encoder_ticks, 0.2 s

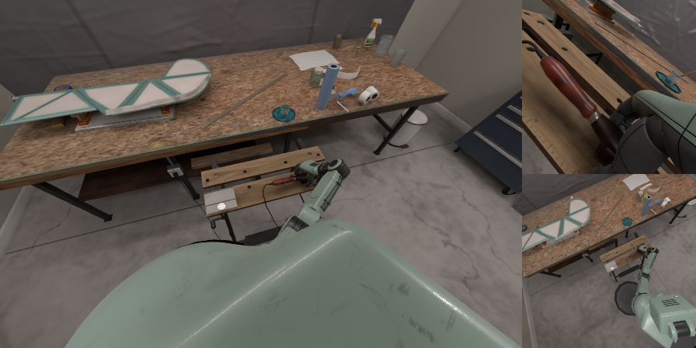R joints 83 31 62 37 -82 -69, 286 -581 771, 4 4 -100, 97 -25 3, 63, tips 20 16 149, 27 96 150, 5 101 150, -16 95 146. Torso joints 628. Base. Head -45 56. Camera 80 -51 1597, 39 -40 -83, -71 -70 0
2990,2400,2758,2469,1120,1264,63,20,16,149,27,96,150,5,101,150,-16,95,146,628,0,0,2048,1534,2685

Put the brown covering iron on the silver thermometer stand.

2990,2400,2758,2468,1120,1264,60,20,22,149,27,98,150,5,102,150,-15,96,146,628,0,0,2048,1534,2685
